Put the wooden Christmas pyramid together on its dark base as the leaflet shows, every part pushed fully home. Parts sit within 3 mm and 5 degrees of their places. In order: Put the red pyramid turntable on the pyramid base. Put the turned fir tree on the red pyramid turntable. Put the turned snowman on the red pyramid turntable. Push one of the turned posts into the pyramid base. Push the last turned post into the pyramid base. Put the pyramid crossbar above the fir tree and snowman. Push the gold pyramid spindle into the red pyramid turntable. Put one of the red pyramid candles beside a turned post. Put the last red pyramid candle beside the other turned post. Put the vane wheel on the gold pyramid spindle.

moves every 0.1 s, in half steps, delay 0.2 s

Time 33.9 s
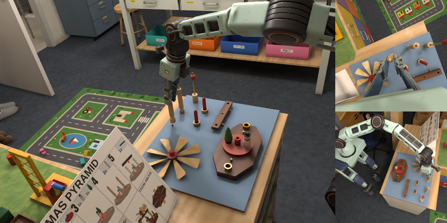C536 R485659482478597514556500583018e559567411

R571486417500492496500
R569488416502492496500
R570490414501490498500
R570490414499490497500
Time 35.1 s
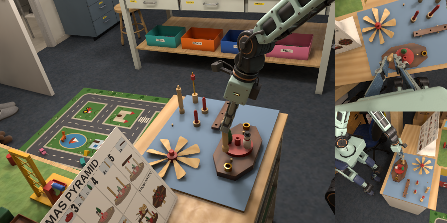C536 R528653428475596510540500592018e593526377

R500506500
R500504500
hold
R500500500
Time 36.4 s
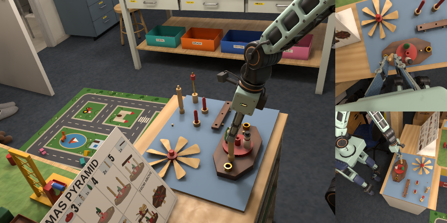C536 R530658425476597510538500592018e592527377

R500512500
R500508500
hold
R500506500500500500500
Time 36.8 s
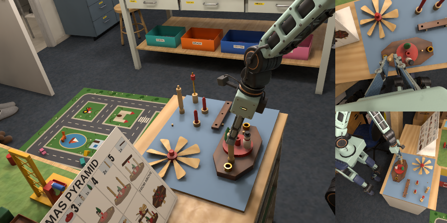C536 R530661425476596510538500592018e590528378

hold
hold
R500502500500500500520
R500500500
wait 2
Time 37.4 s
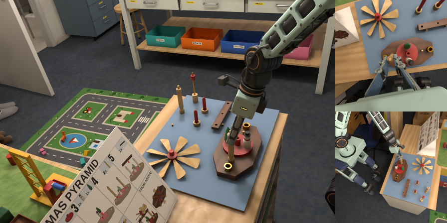C536 R530661425475596510538500592018e591528379

hold
hold
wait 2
R500484500
R500466500
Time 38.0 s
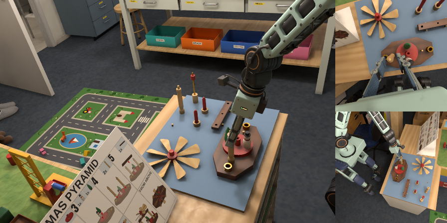C536 R530661425475596510538500592038e591528379

R501452498
R498448504500500500504
R489446521500502500500
R478448545501506498500
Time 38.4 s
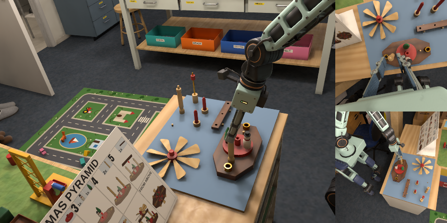C536 R531654425475596510538500592038e595525377

R465462565499508497500
R458478580498510499500
R455488589500510500500
R456494592502510501500
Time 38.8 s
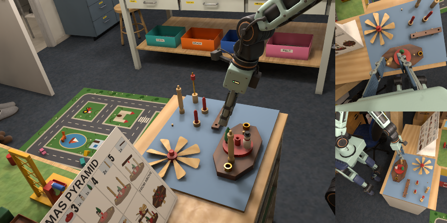C536 R526644434476597511542500591042e595525377

R455500589502510501500
R456504588499510502500
R456506588499512502500
R455506589501512503500
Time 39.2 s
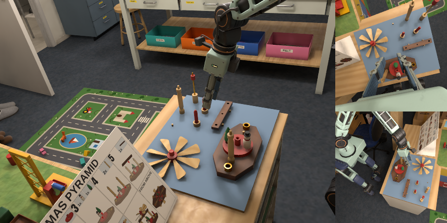C536 R516642453478597513549500587042e582533386

R455508589502510501500
R458512588502510501500
R456514588501510503500
R456514588501510503500
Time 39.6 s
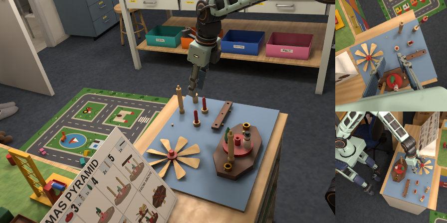C536 R507643473479597514556500583042e570544398

R456516588501512503500
R458520584501510503500
R466522568501508503500
R475522550501506503500
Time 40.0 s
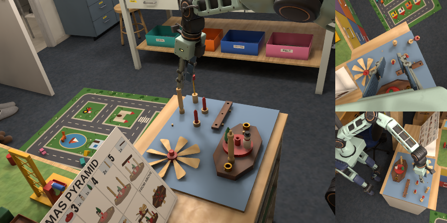C536 R497647493481597516563499578042e563559414

R485518526
R494512508
R498506499
hold
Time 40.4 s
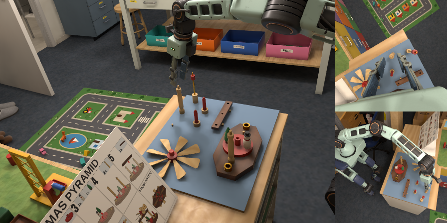C536 R492652504482597517566500575042e561570426

R500500500
hold
hold
R500518500
R500536500
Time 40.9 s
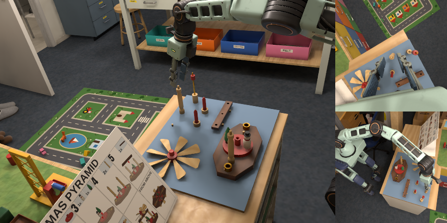C536 R492653504481597517566500575042e561570426

R502550501
R502552501
R500544500
R501528498
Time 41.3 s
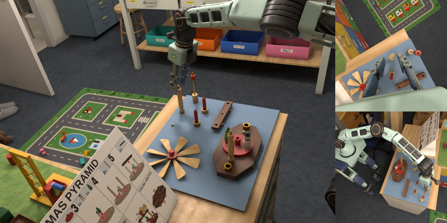C536 R492659504481597517566500575042e560573426

R501514498
hold
hold
R500500500500500500460
